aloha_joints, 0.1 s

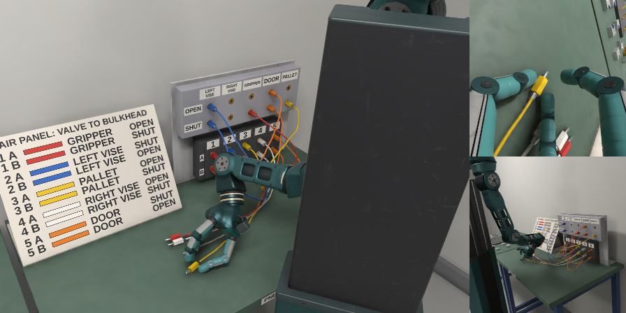R joints -70 8 71 34 -111 -37, 13 335 27, -74 38 -56, 14 90 42, 31, tips 0 -25 153, 23 13 152, -17 10 151. Torso joints 827. Base. Camera -675 63 739, 83 23 -50, 29 -96 5
[-1.221, 0.139, 1.243, 0.591, -1.938, -0.651, 0.21, 0.000, -0.025, 0.153, 0.023, 0.013, 0.152, -0.017, 0.010, 0.151, 0.827, 0.000, 0.000, 0.000]

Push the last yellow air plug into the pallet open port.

[-1.227, 0.155, 1.192, 0.587, -1.909, -0.663, 0.16, 0.000, -0.020, 0.153, 0.019, 0.011, 0.152, -0.015, 0.009, 0.152, 0.827, 0.000, 0.000, 0.000]
